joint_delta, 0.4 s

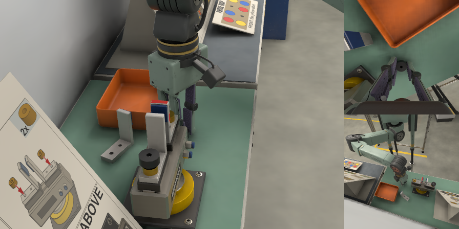R joints 49 108 -80 114 -70 91 -69, 646 85 22, 0 0 -100, -69 -72 0, 24. Torso joints 565. Camera 638 784 523, 3 -83 -56, -100 0 -5

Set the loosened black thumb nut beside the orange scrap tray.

R500500499501499499500511
